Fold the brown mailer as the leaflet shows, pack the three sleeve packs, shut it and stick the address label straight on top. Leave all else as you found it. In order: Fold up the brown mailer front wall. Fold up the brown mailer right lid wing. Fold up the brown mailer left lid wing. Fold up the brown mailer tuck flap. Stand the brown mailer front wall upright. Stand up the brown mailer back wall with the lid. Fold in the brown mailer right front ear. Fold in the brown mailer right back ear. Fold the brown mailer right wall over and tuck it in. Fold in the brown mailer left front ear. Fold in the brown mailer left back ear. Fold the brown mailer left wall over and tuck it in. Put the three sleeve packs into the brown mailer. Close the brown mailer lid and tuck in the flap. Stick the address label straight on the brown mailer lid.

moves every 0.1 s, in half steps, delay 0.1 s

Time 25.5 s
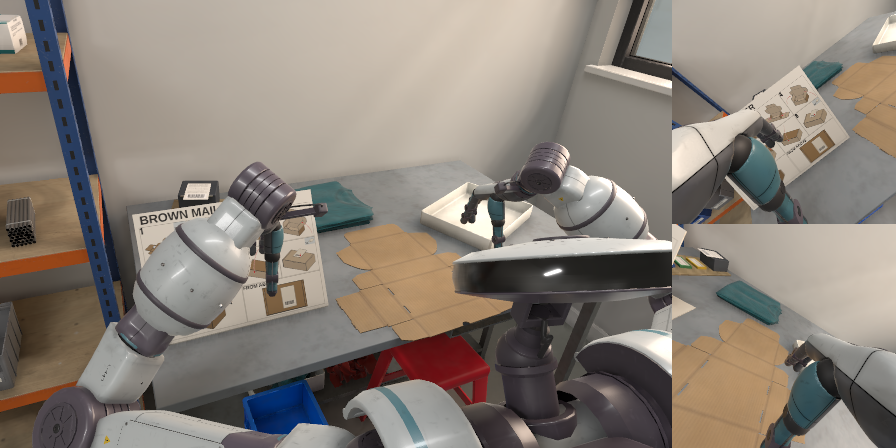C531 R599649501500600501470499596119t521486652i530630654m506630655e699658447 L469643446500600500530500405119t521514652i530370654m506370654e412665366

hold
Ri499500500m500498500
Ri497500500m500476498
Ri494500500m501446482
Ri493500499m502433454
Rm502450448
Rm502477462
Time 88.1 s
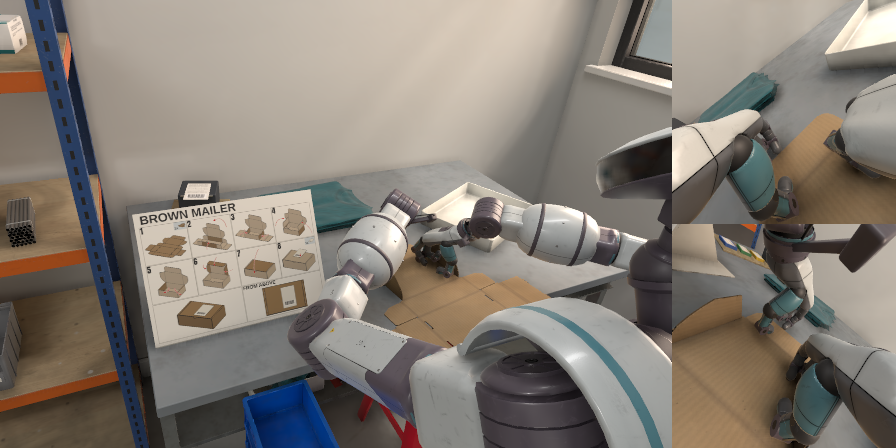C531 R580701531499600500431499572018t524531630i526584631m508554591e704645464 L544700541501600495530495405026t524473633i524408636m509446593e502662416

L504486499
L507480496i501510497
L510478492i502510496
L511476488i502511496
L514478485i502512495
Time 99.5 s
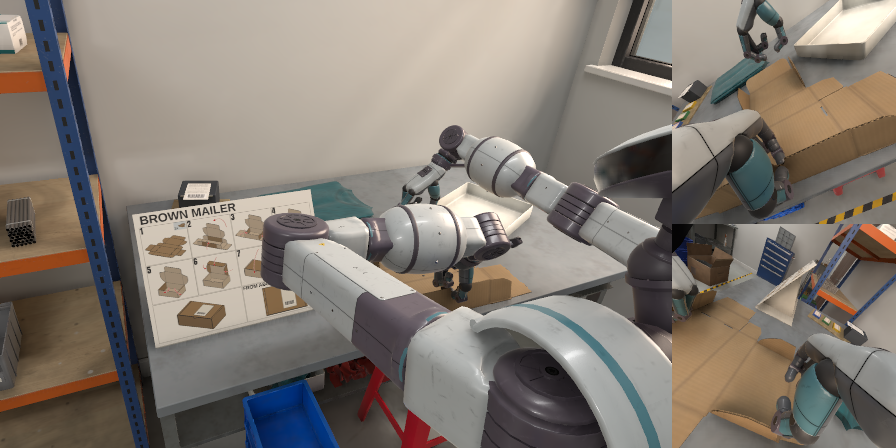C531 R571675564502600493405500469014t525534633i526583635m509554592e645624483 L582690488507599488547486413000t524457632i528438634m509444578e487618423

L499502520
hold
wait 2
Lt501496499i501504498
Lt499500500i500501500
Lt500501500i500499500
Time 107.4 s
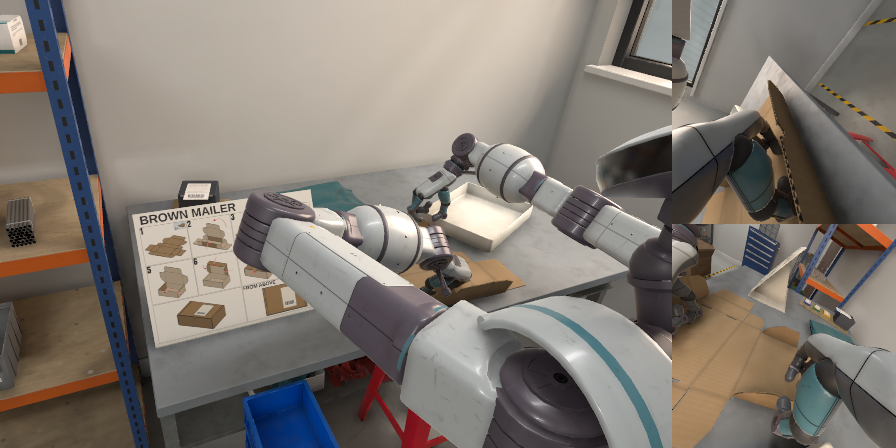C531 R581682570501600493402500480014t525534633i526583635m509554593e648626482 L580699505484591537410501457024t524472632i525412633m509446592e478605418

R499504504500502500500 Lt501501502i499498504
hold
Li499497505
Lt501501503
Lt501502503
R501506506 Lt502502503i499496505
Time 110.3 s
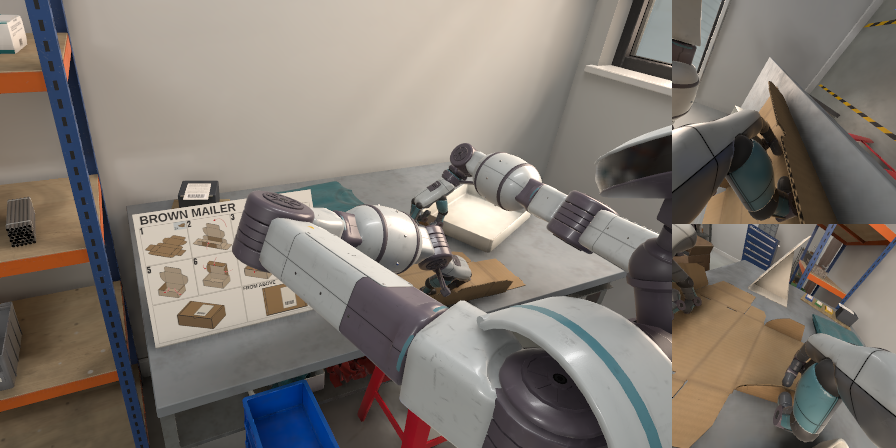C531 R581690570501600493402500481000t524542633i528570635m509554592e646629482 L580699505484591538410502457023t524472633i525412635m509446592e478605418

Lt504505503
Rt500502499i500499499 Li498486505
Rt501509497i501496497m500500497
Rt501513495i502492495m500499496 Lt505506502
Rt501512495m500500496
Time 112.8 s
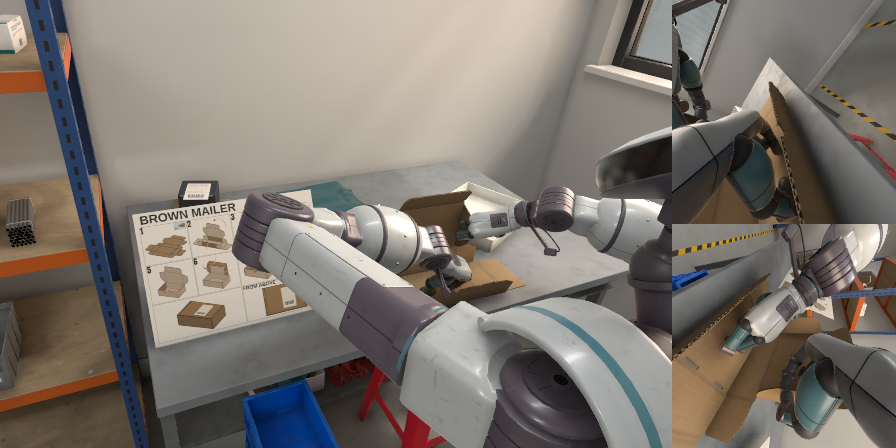C531 R598664525485561577402500481000t523546634i530565636m509556577e735633446 L581699505484591538410502457025t524473634i525410636m509446592e478605418

R473490580463500491500
R469496591459500491500t505511495 Lt502504501
R468504593459500492500
R470516587461502493500e403498566
R471524582463502491500 L500536502497500505500
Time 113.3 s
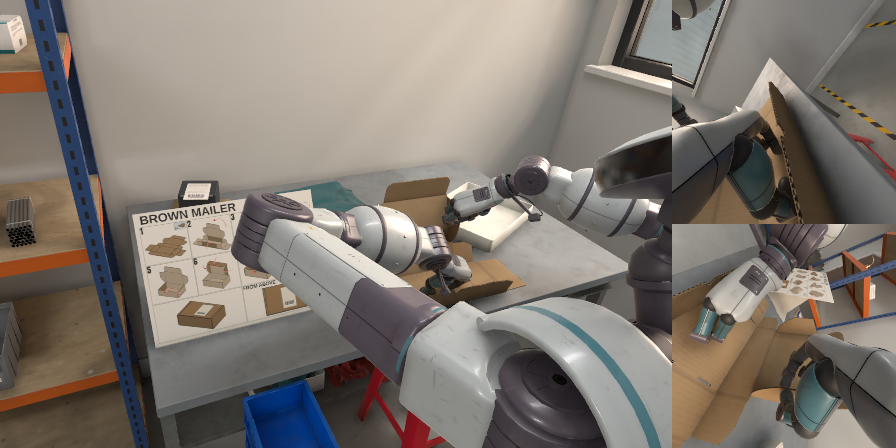C531 R591663543489584554402499480000t524547633i530564635m509556578e713633464 L580699505485591538410503457026t525473633i525410635m509446592e477605418

R476526566471502493500 L500534500t502503501i498486505
R484524552479500495500
R493518531488500497500
Lt501503500i498487505
R501504506500502498500 Lt501502500
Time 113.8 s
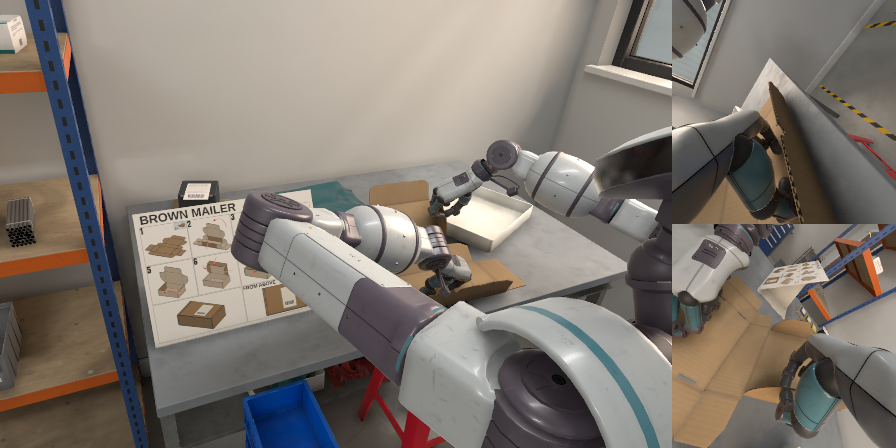C531 R587668555492593535402499480000t524547633i530564635m509556578e698633471 L580699505485591538409503458026t525474633i525409635m509446592e477605418

hold
Li498488505
Lt500501500
R501506506t503506497i500493495
Rt501501499i500499499 Li498489505
Rt500499500i500501500 Lt499501500
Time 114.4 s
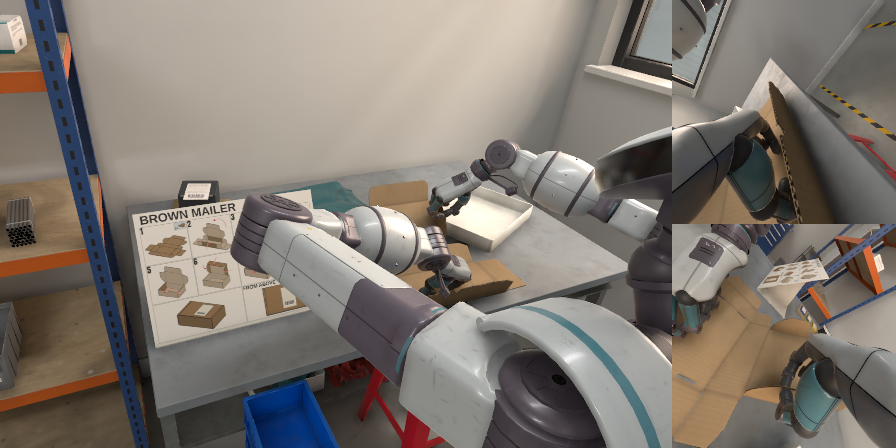C531 R587668555493593535402500481000t524547633i530564635m509556578e698633472 L580699505485591538409503458027t525475632i525409635m509446592e477605417

R501506504
Rt500499500i500501500
R501506504t500499500i500501500 Li498490506
Rt500496500i500504500
Rt501491501i499511500m500499506
Rt500490500i497513500m500500507 Lt500499501i499490506
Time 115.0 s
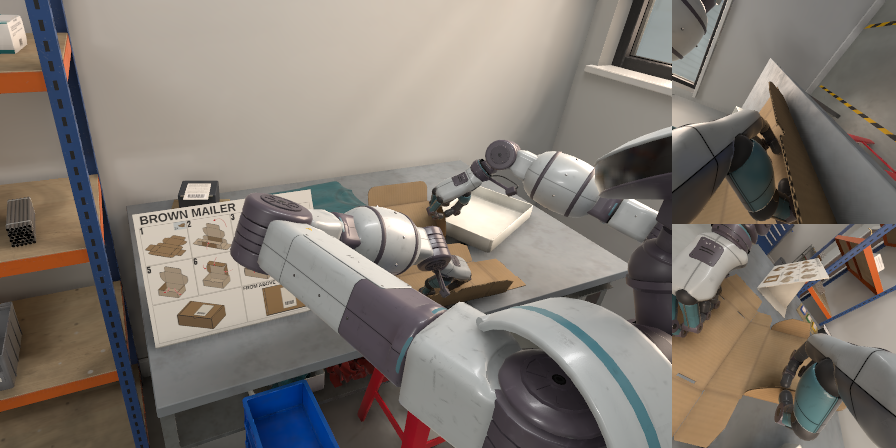C531 R587668555493593536402500481001t524541634i530570635m509556580e698633472 L580699505485591538410503458028t524476632i525410635m509446592e477606417

Rt500489500i497513500m500500507 Lt500498501
Rt500490499i497511500m500500507
Rt500490499i497511500m500499506 Lt500498501i499491506
Rt499489506i497511501m500499506
Rt497488512i497511506 Lt500498501
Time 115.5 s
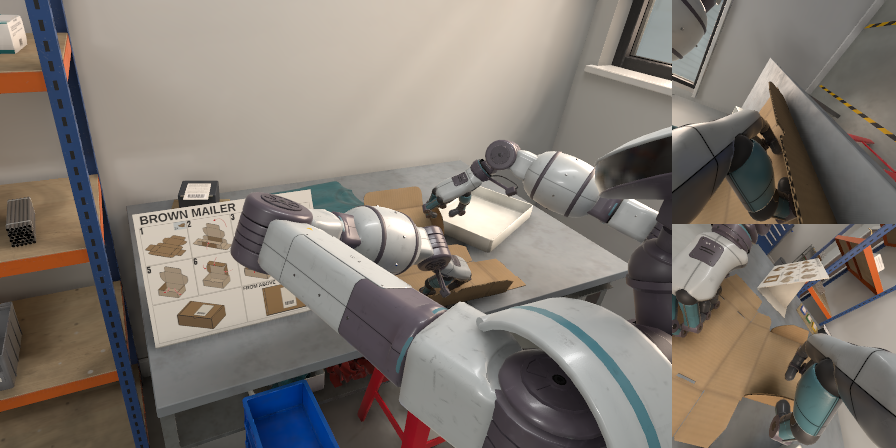C531 R587668555493593536402500481026t524525634i525589636m509555591e698633472 L580699505485591538410503458026t524474633i525410635m509446592e477605418

Rt497488516i498507510
Rt498491514i497510516 Li499491506
Rt501491508i498509513
Rt501489504i499512508 Li499492506
Rt501489501i500510502 Lt501499500
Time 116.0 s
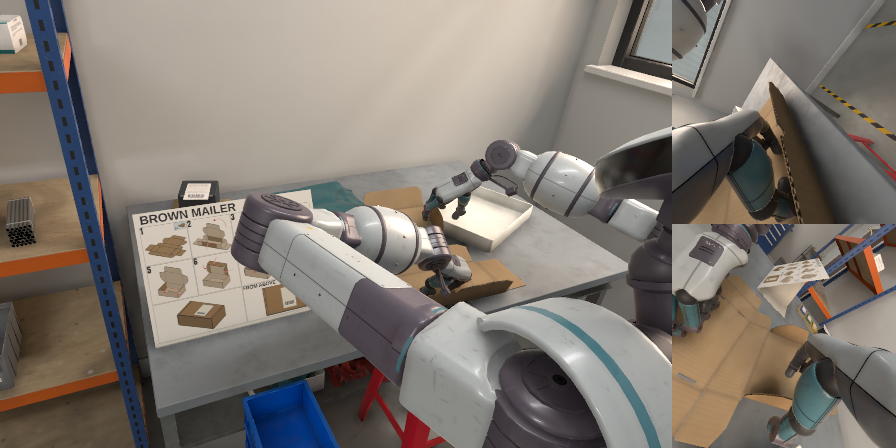C531 R587668555493593536402500481049t522510652i521605653m509555593e698633472 L580699505485591538410503457025t523473633i525410635m509446592e477605418

Rt501488500i500511500
Rt501488500i500511500
Rt499488500i500508501 Li499491505
Rt499489499i501508500 Lt501500500
Rt499493499i501508498
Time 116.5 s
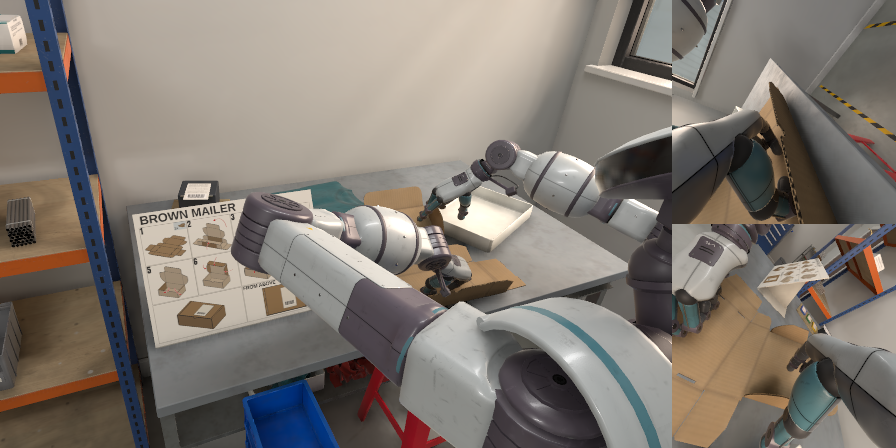C531 R587668555493593536402500481077t522491653i521622655m509555593e698633472 L581699505485591538409503458024t524472633i525410635m509446592e477605418

L500534500
Lt501501500
Lt501501501
hold
Lt501501501
hold
Lt501502501
hold
hold
Li499491505
hold
Lt501502501
hold
hold
hold
Lt501503501
R501506506
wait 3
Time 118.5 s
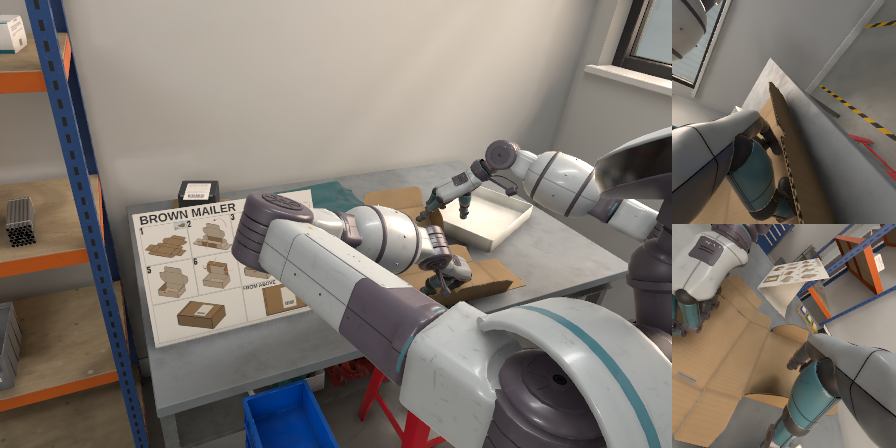C531 R587668555493593536402500481083t522486652i522625654m509555593e698633472 L581699505485591538410503457025t524473633i525411635m509446592e477605418

R502494500
R503482497
R505474495498502500500
R508476494496506499500 Li499490504
R515480497493514496500
R523484499489520493500 Lt501501501
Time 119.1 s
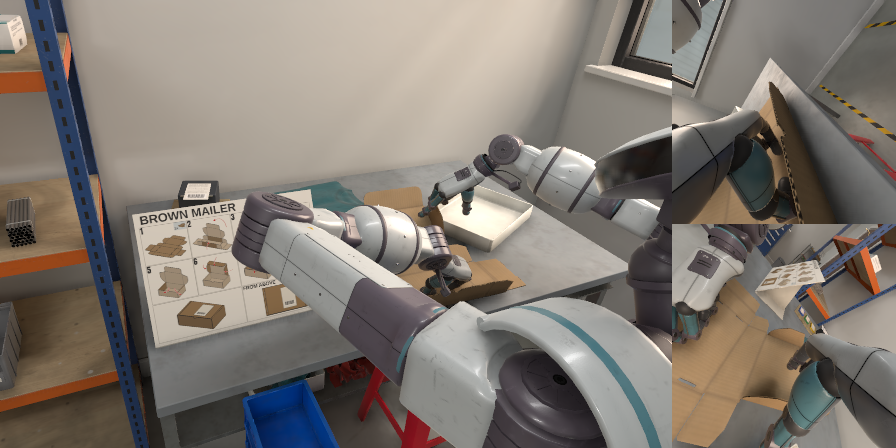C531 R588663553494593535402500483083t522486652i522625654m509555593e700631471 L581699505485591538410503457025t524473633i525411635m509446592e477605418

R528490502488524491500e512474501 Li499491505
R530494505488526491500
R529498507488528491500 L500534500
R529500507485528492500
R529498509485528492500
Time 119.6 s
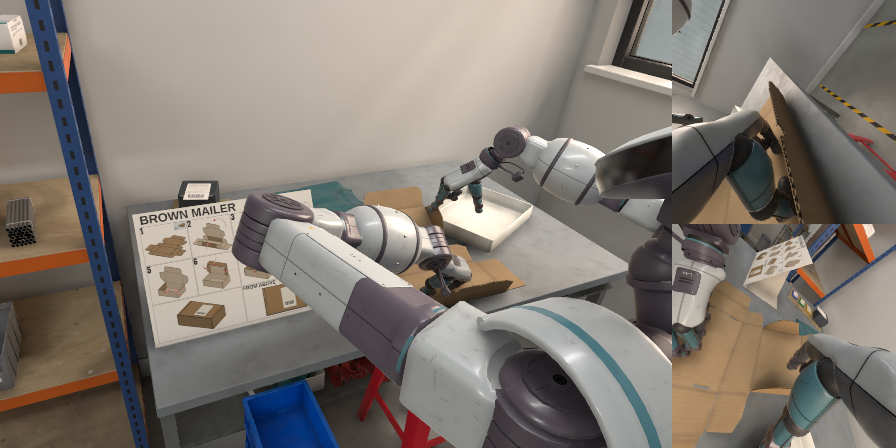C531 R595659552507596526400506503083t522486652i522625654m509555593e702626471 L581699505485591537410502457025t524473633i525410635m509446592e478605418

R531500509486528491500
R531500509488528491500
R531500507488528491500
R531500507486528491500 Lt500502501i499492506
R529500507486528491500
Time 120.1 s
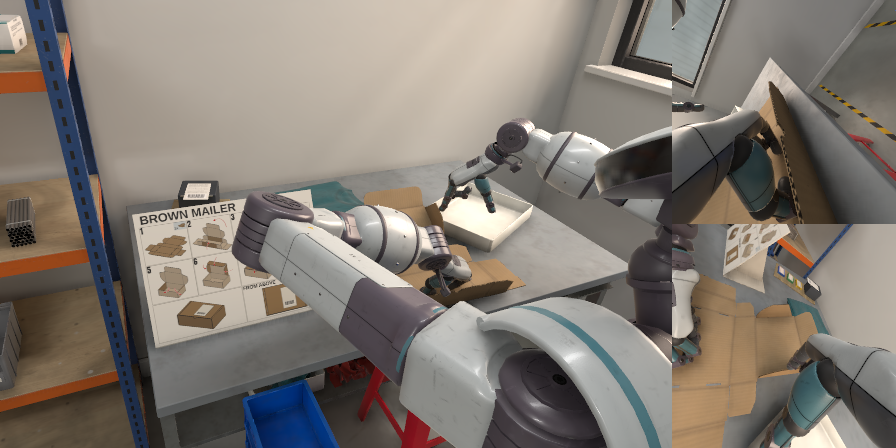C531 R603658552518598511405515527083t522486652i522625654m509555593e703623472 L581699505485591537410502457025t524473633i525410635m509446592e478605418

R529500509486528491500
R529500509488528491500e499480504 Lt500501501i499491506
R527502508487528493500
R523506507487528493500
R512514509484530496500
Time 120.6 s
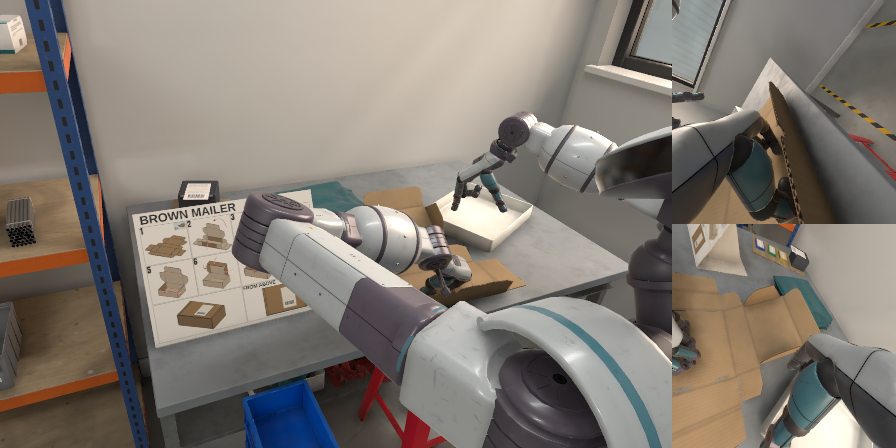C531 R612657552526596492417527549083t522486652i522625654m509555593e703619473 L581699505485591538410503457025t524473633i525411635m509446592e477605418

R504520511484530498500
R498528510485528501500 Lt501500500
R494530509487528503500
R490532508487528503500
R490532510487528503500
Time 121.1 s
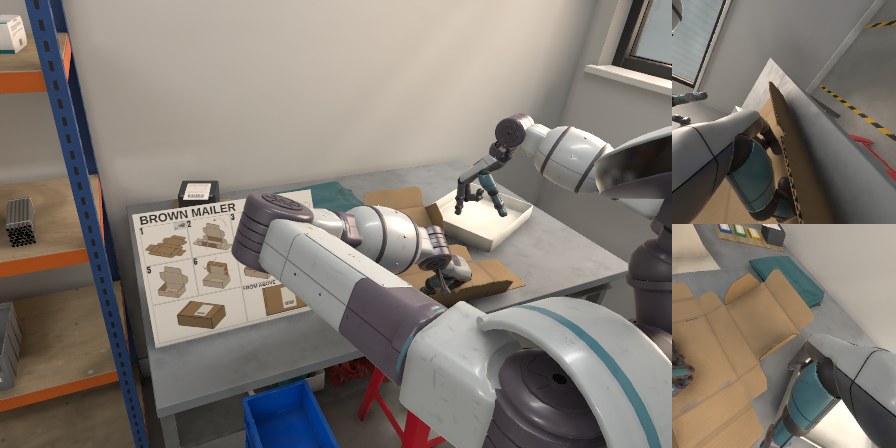C531 R612661552522594475430533564083t522486652i522625654m509555593e700620474 L581699505485591538410503457025t524473633i525411635m509446592e477605418

R490534510487528503500 Lt500500501
R492534508487528505500
R490534506487528505500
R488534506487528505500
R484538500484528507500e497512497
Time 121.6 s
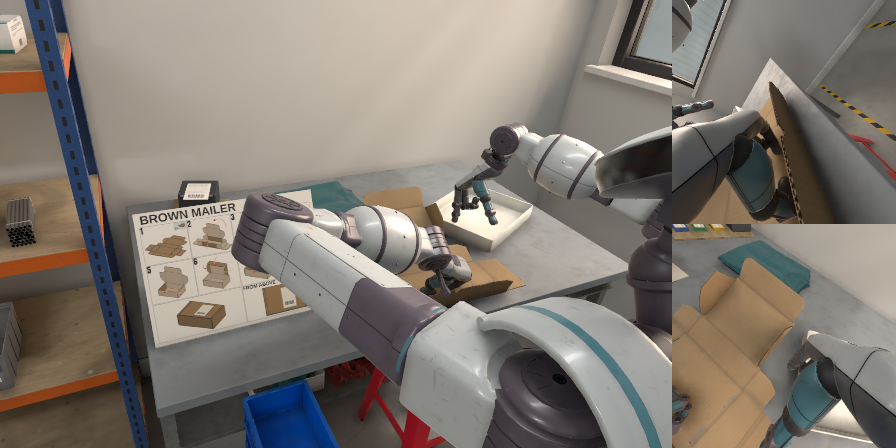C531 R609668552510591459447540575083t522486652i522625654m509555593e696624475 L581699505485591538410503457025t524473633i525411635m509446592e477605418

R481544492484528509500
R479550483485526511500
R477554476487522511500
R475550474492514508500
R476544472
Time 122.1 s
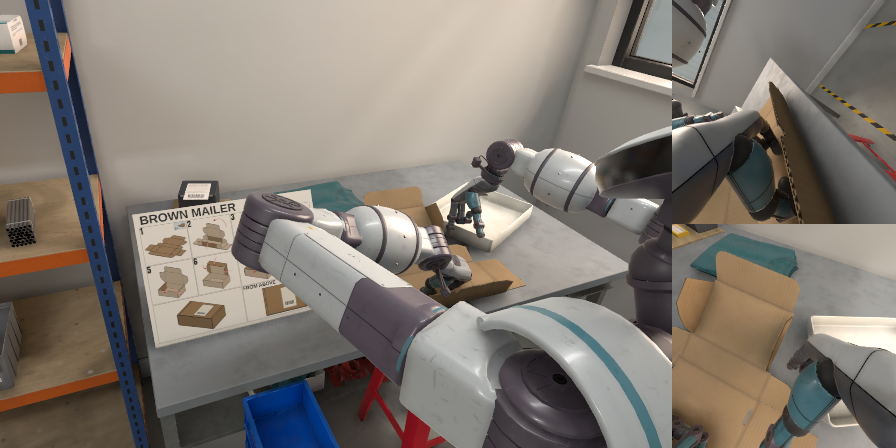C531 R603678548493585448462546580083t522486652i522625654m509555593e696630473 L581699505485591538410503457025t524473633i525411635m509446592e477605418

R482536469500500500500
R492530465
R502514464500500502500
R506500464499502504500
R510486465497502505500i500504499
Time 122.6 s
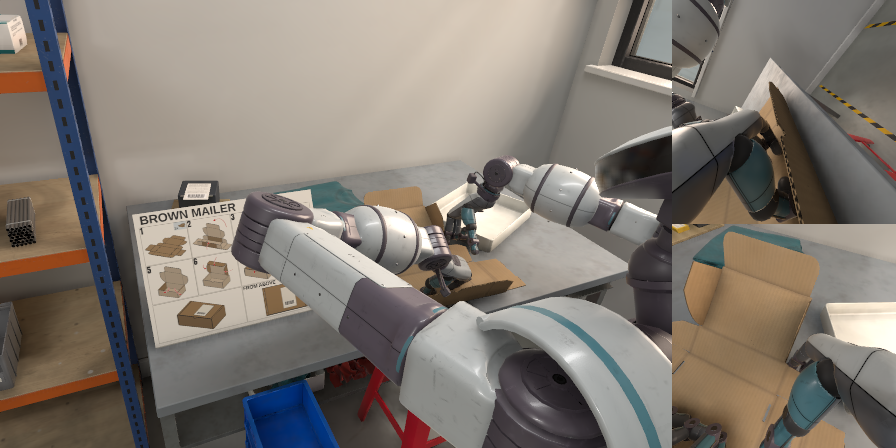C531 R600685538489585448463545581085t522486652i522628653m509555593e703634469 L581699505485591538410503457025t524473633i525411635m509446592e477605418

R510480465496502507500e539490484
R513480462494500507500
R511482460494498507500i500497501
R512490456494498507500
R512496456496496507500i501497501
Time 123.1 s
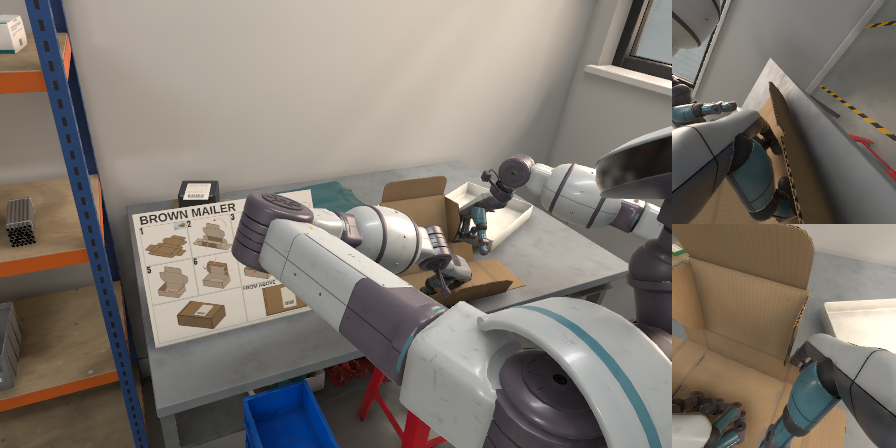C531 R602679530484584448462543582087t522486652i521632652m509555593e711632465 L581699505485591538410503457025t524473633i525411635m509446592e477605418

R513504454496496507500i501498501 Li499490505
R514512456494496507500
R516522458495496505500i501498501
R512530464497496503500i502496502
R508544473497496503500
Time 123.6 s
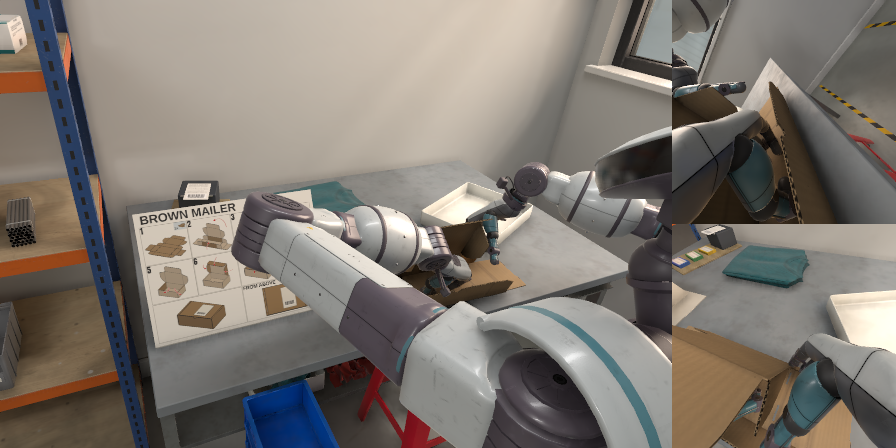C531 R606679517480583447458541581088t522486652i521633651m509555593e722633457 L581699505485591538410503457025t524473633i525410635m509446592e477605418

R504552482i502492503e508506492 Li499491506
R502546490i501490504e503504497
R503532495i500488504e496506501
Ri499488504
Ri498488504
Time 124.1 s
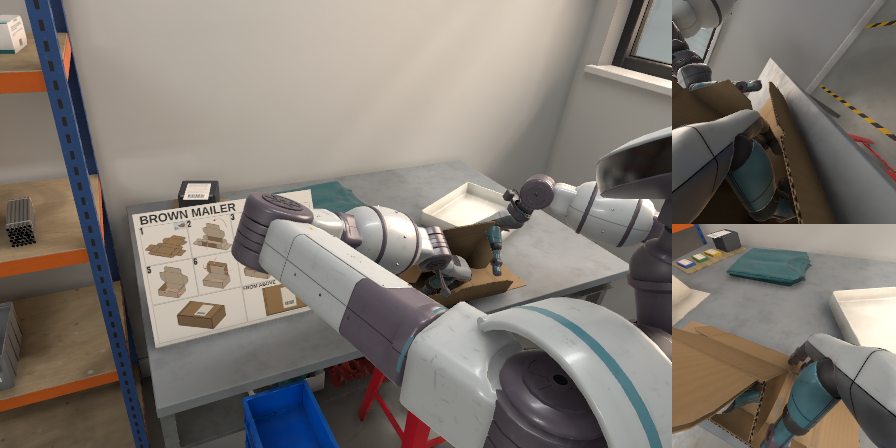C531 R607684515477584450456537582088t522486652i524634651m509555593e725633455 L581699505485591538410503457024t524473633i525410635m509446592e477605418

Ri497487504
Ri497486504
Ri497486504 Lt500501501
Ri497486504
R501522496i497485504
R500504502487498493500i497485504
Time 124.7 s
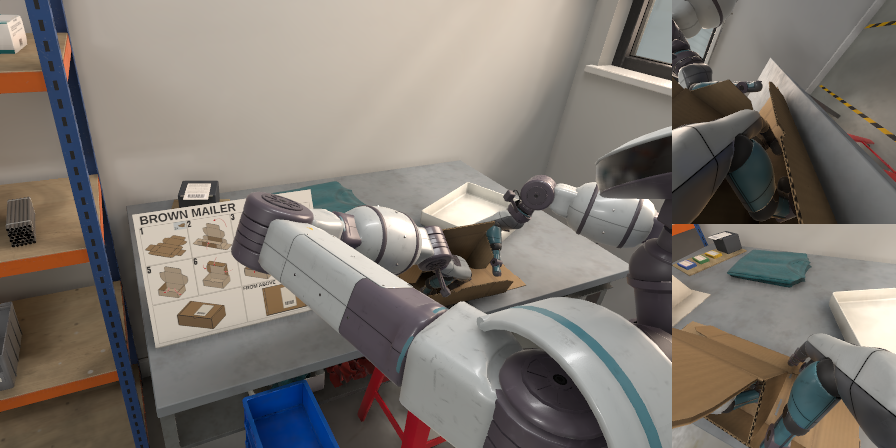C531 R606684515477584450456537582087t522486652i523632652m509555593e725633455 L581699505485591538410503457024t524473633i525410635m509446592e477605418

R496484509i497485504
R490474524490500491500i497484504
R489476540492502490500 Lt500502501
R484488550494502490500
R486496552496502491500i500497501
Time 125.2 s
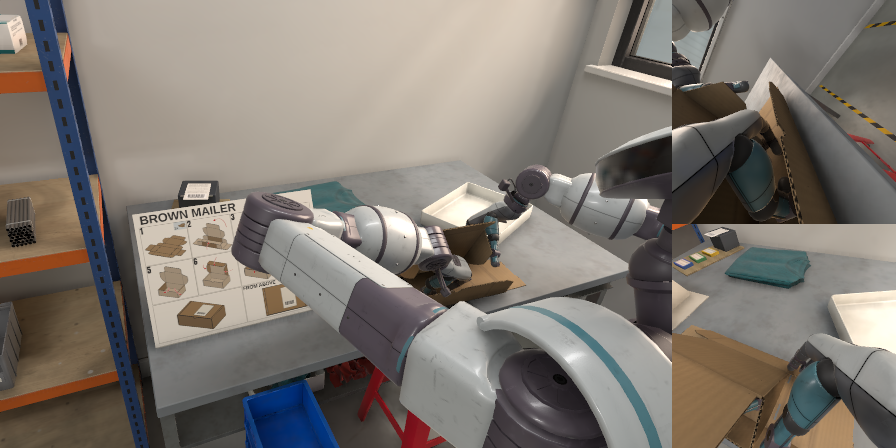C531 R605678520481582447458542580080t522486652i520619655m509555593e718632461 L581699505485591538410503457025t524473633i525411635m509446592e477605418

R487504546i500502500
R491510539499502494500i501505499 Lt500501501
R494514536i501506499
R496510536501500496500i501507498
R508490537501500496500i501507498e487486511 Li499490505
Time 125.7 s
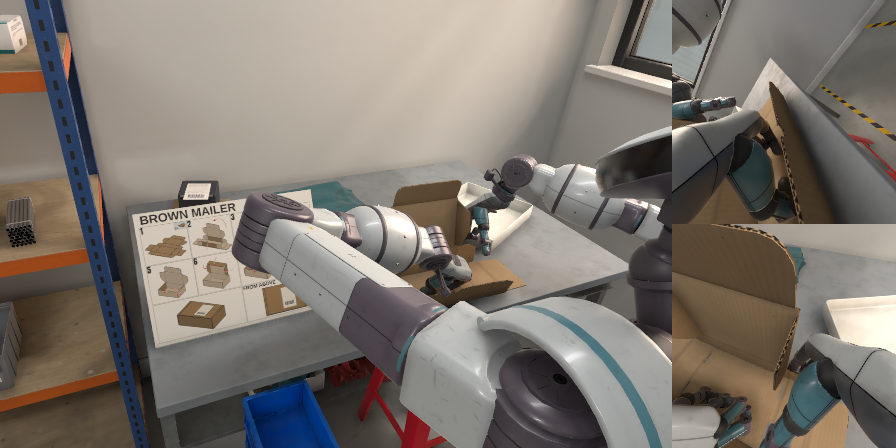C531 R602678530484583446461545580082t522486652i521623655m509555593e709633466 L581699505485591538410503457025t524473633i525411635m509446592e477605418

R521466536i501505498e498474510 L498528500
R529438527i501503499 L496492499497498505500
R529430515502498500500 L494456501495494503500i500491505
R529446500506486501500 L489450504494482499500t500500499e490470491
R528480484510472502500 L482466500494472492500i501506497e485496486
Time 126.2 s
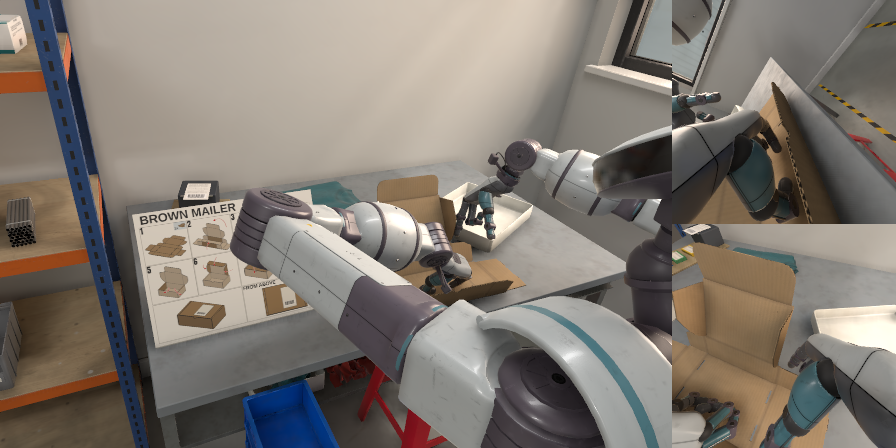C531 R607668536485583447461545581085t522486652i522629653m509555593e710628467 L580696505484592536410502456030t524474634i524402640m509446592e477603417

R526500477510464500500 L477492495490466490500i500509495
R523504479512462501500 L474500498491466488500t500499500
R523504481512462501500 L474502498491466488500
R525506479510464500500 L474504498490464490500
R525502479510464502500 L476500498490464490500
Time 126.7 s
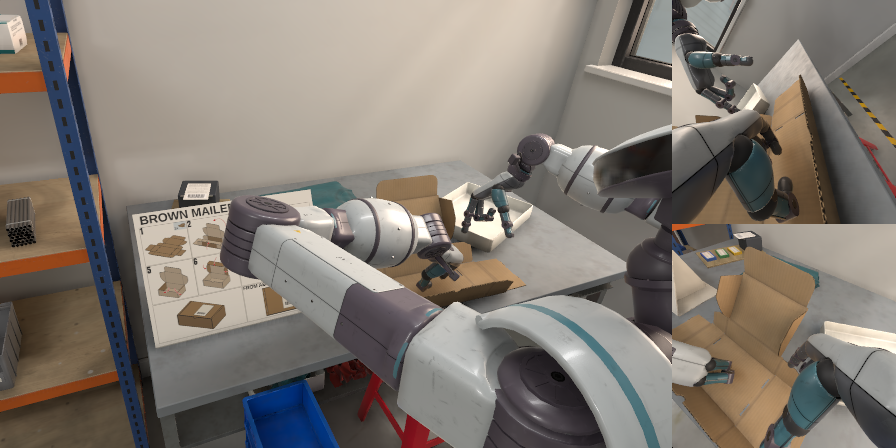C531 R615665531501589454436536568085t522486652i522629653m509555593e717626463 L573691504485596522428505430025t524473633i525410635m509446592e472607412

R527502480512464503500 L476502498491466488500e489518487
R527502480512464501500 L474500498493466488500
R526504477512462501500 L474502496493466488500
R526504477510462500500e522492487 L474504496490466490500
R526504477510464500500 L474502498490466490500
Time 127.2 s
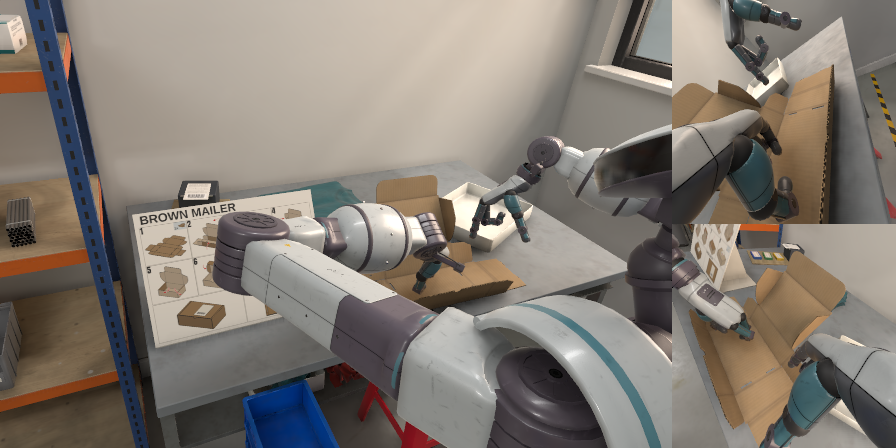C531 R622666526513594467417528548085t522486652i522629653m509555593e722626460 L567691503491599510454505411025t524473633i525410635m509446592e468612409

R526502477510464502500 L474502498490466490500
R529504474510464502500 L474506496491466488500e491514488
R526504469510464502500 L478518497492470490500
R526506467510464502500 L484532498496478493500
R523508462507462504500 L490542498497488497500
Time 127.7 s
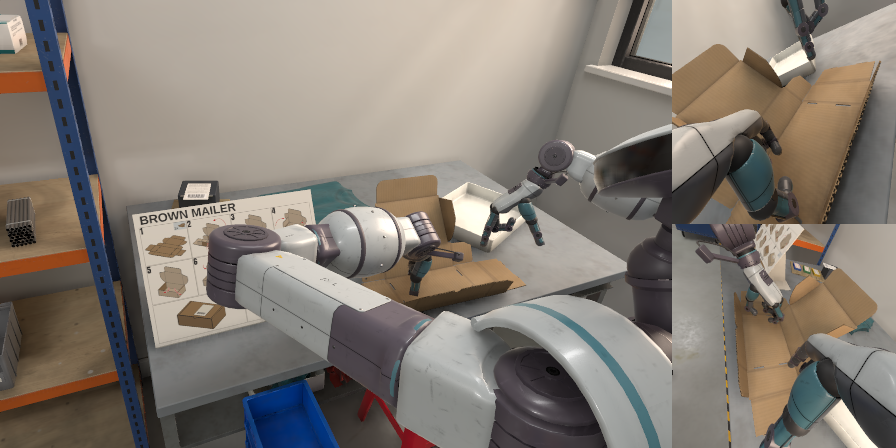C531 R629666520519596481406524524085t522486652i522629653m509555593e728625456 L562693502499600501479501402025t524473633i525410635m509446592e467615406

R524506460507462504500 L496542501
R524508460507462504500 L500534500
R524508458507462504500 L500528498e504512501
R524508458505464505500 L501522496e502506500
R524510458505464505500 Le503506503
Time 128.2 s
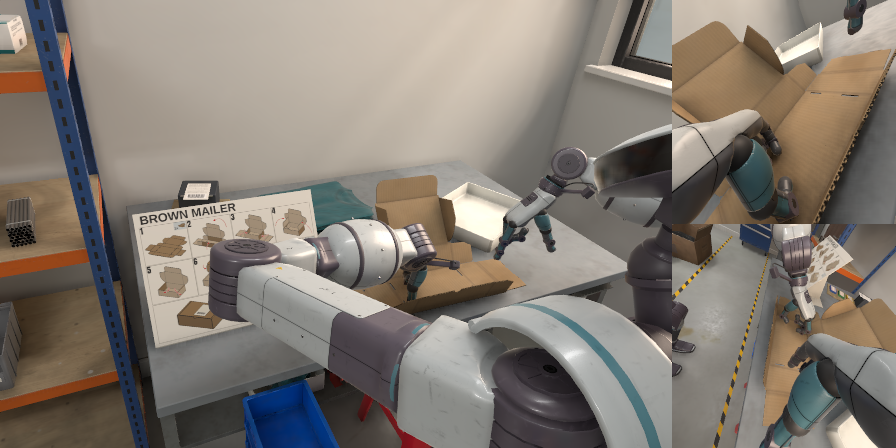C531 R635668511520598496402520492085t522486652i522629653m509555593e735624449 L560700502500600500485500401024t524473633i525411633m509446592e467621406

R524510460505462503500 Li500500503
R523510462505464503500 Lt501501501
R516506477503478503500
L501522496
Lt500500502i499499504
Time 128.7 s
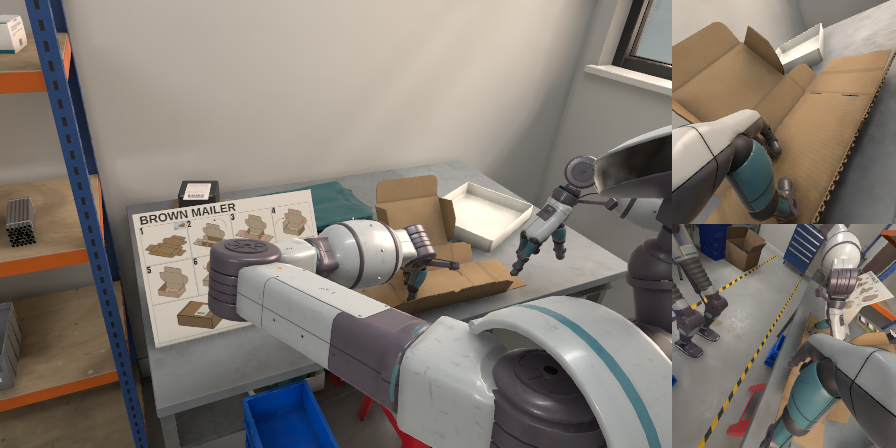C531 R640670501516598508408517465085t522486652i522629653m509555593e742622443 L560700502501600501485501401024t524473633i525411634m509446592e467621406

hold
L501522496i499498504
hold
R500500502 Lt500501501
hold
R500500502 Li499497504
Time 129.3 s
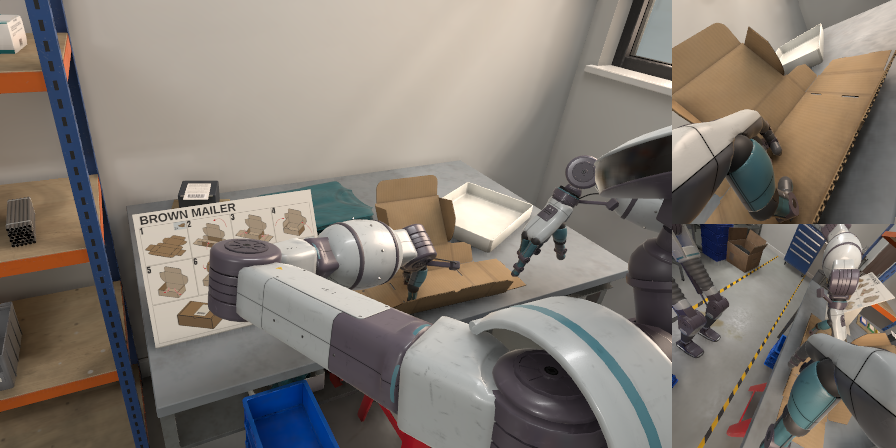C531 R640670501516598507408517465085t522486652i522629653m509555593e741622443 L560700502501600501485501401024t524473633i525412635m509446592e467621406

hold
hold
R500502502
Li499496504
hold
hold
hold
Lt501501500i499495503
Li499495504
hold
Li499495504
Li499494504
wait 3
Lt500501500
Lt500501501
Li499494505
Li499493505
hold
Lt499501500
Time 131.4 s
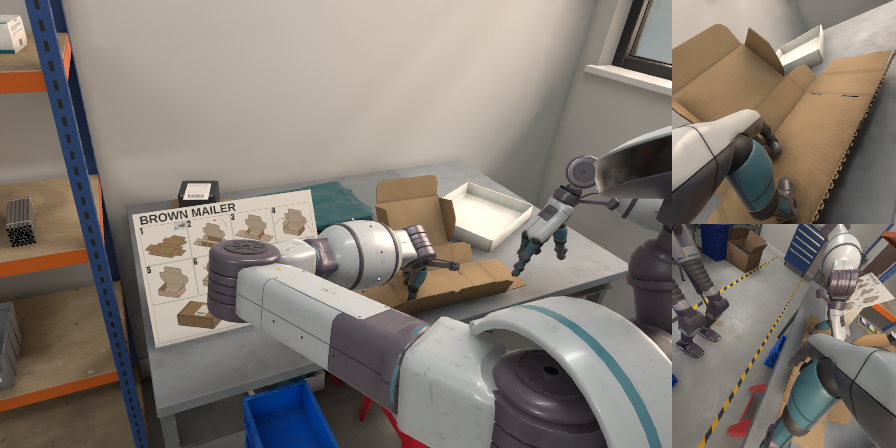C531 R640670501516598507408517465085t522486652i522629653m509555593e742622443 L560700502501600502485502401025t524473633i525411635m509446592e467621405

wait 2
R499534506
R498566508e498510500
R498584508
R497576512
R497560520
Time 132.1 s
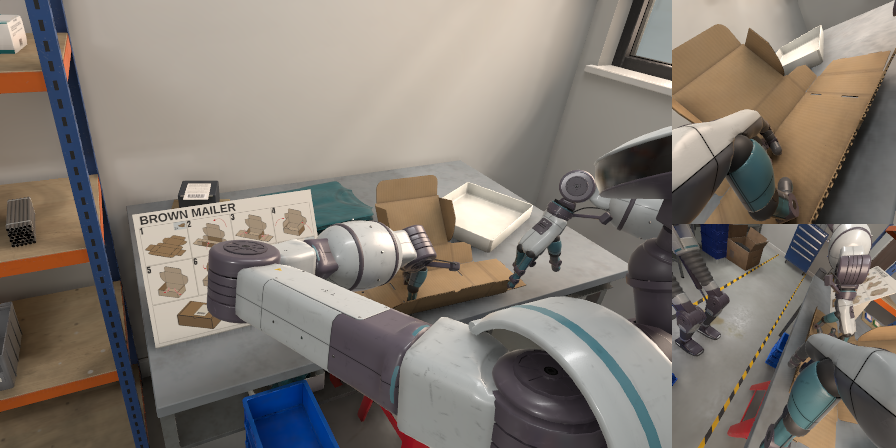C531 R640684502516598506408517465085t522486652i522629653m509555593e741625443 L560700502501600502485502401025t524474633i525411635m509446592e467621405

R501540531
R501518541 Lt501500501i499493505
R498506543
R490496543 Lt501499500
R482492541
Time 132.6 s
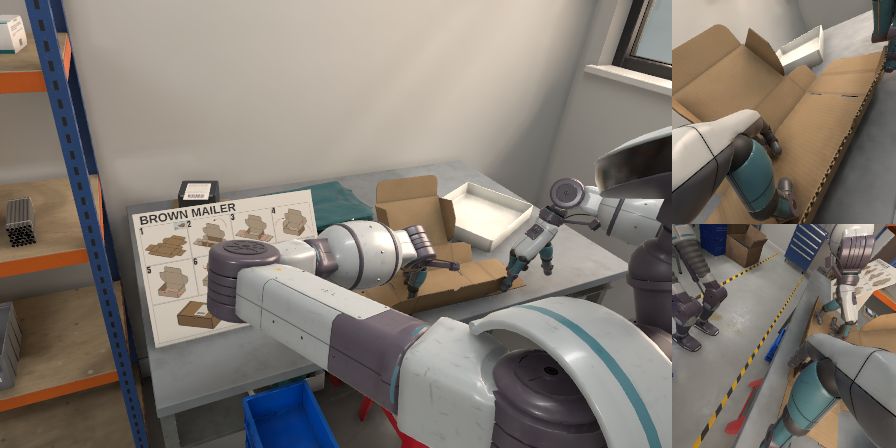C531 R640688510516599506408517465085t522486652i522629653m509555593e737628446 L560700502501600502485502401025t524473634i525411635m509446592e467621405

R475492537i499500500 Li499492504
R468492532
R464496524
R460500522i499501499e467506525
R460504515e470504524
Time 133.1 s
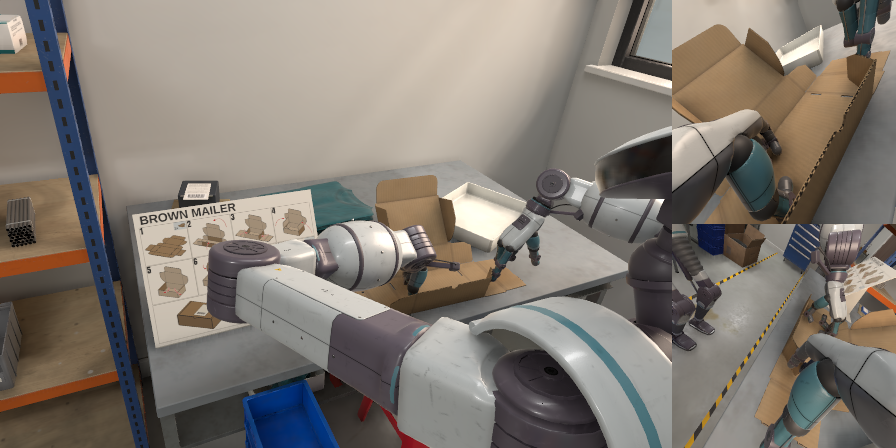C531 R632686517516598506408517465085t522486652i522628653m509555593e729632452 L560700502501600502485502401024t524473633i525410635m509446592e467621405

R458508511i499502499
R458512505
R457514500i499501499
R458514494i499499500
R460514487i500498501 Lt500501501
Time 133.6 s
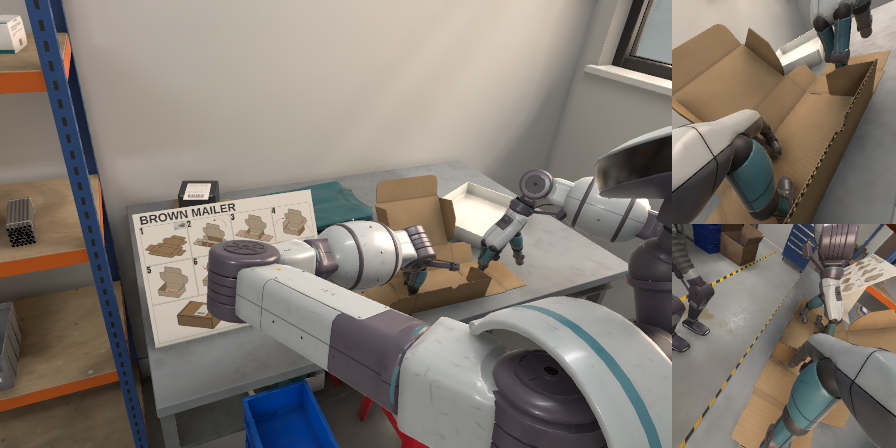C531 R622688518516598507408517465085t522486652i521628652m509555593e722634457 L560700502501600502485502401024t524473633i525410635m509446592e467621405

R466512480i500496501
R471512475i501495501 Lt499501500
R476512470i501496501
R483514467i501496502 Li498493505
R490510479i501495502
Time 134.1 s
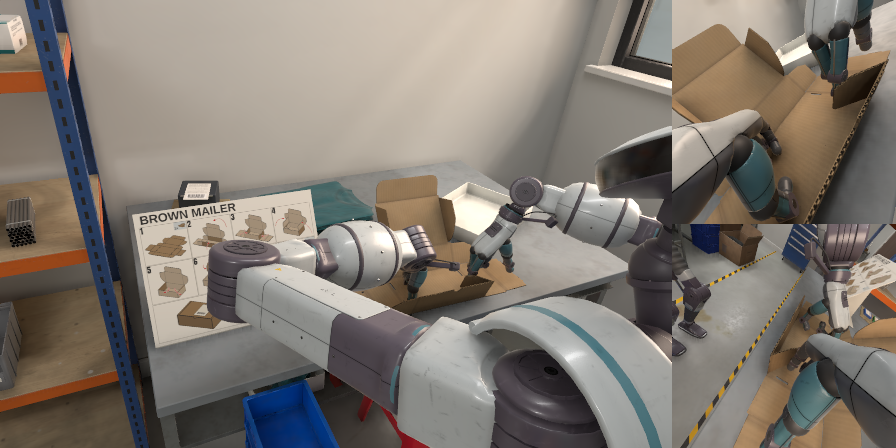C531 R614690510516598507408518465082t522486652i521622655m509555593e720637458 L560700502501600502485502401025t524473633i525410635m509446592e467621405

Ri501497501
hold
Ri501501500
Ri501502499
Lt501500500
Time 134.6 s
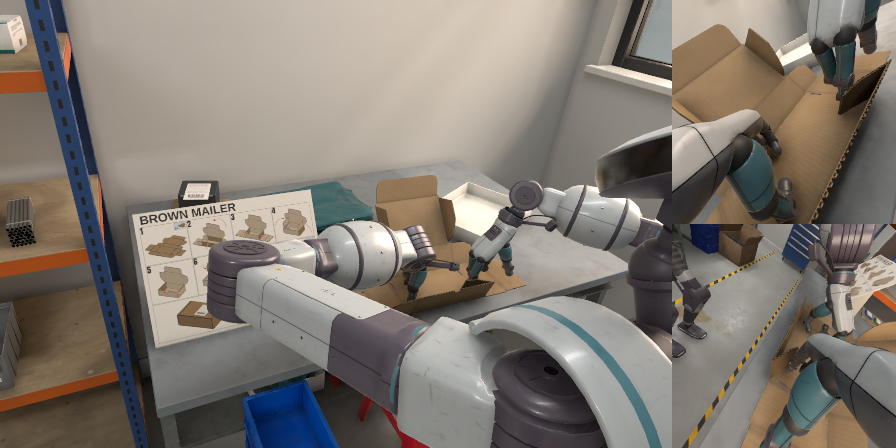C531 R613691509516598507408517465080t522486652i522619656m509555593e720637458 L560700502501600502485502401025t524473633i525411635m509446592e467621405

Ri500502499
Ri500500501
Ri500499501
Ri501500500
R505500513i500501499
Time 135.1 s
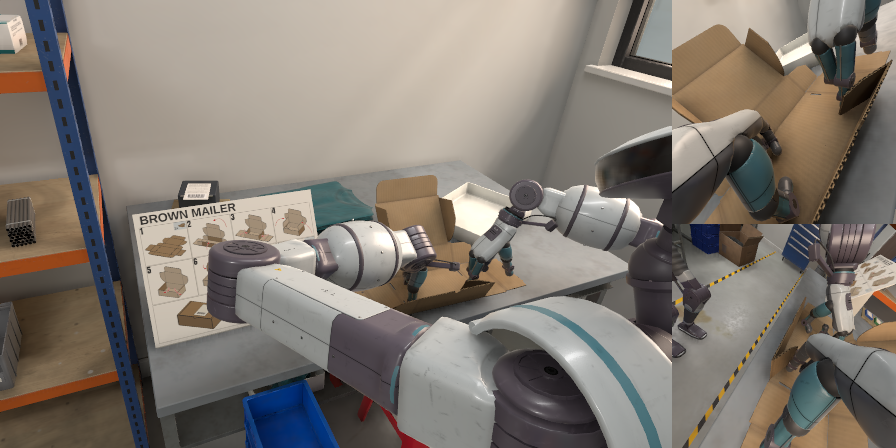C531 R613691509516598507408517465080t522486652i522618656m509555593e720637458 L560700502501600502485502401025t524473633i525411635m509446592e467621405

R519494533i500503499 Lt500499501
R532490548e501484504
R542488549i500501500
R551486538i500505499 Li499493505
R558488524i500507498 Lt499500500
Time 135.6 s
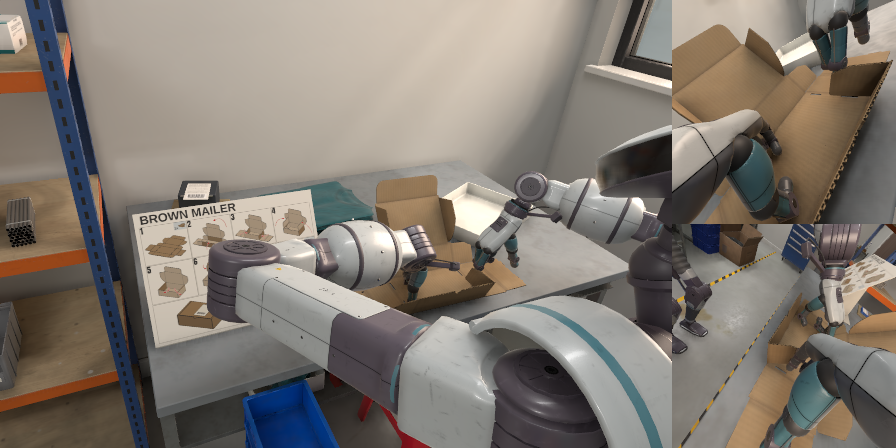C531 R620688517516599507408517465082t522486652i522621655m509555593e720635458 L560700502501600502485502401025t524473634i525411635m509446592e467621405

R560492526502500500500i500507498
R553502547508498502500
R545510574514500503500
R534512592515506506500 Lt500500499
R522510601517516506500e487498511
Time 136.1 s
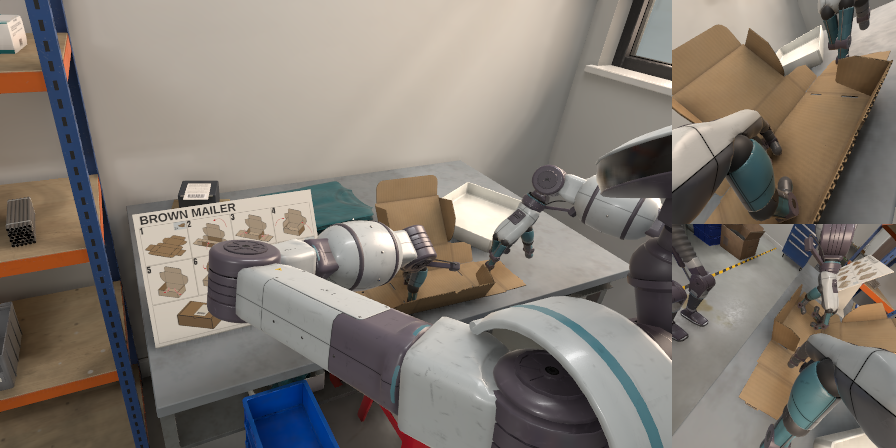C531 R634687529514598513407517466085t522486652i522629653m509555593e725633455 L560700502501600502485502401024t524473634i525411635m509446592e467621405

R509508605518522504500
R487504600516524502500
R459504589512522501500
R439504562510518500500 Lt500500501
R431506521
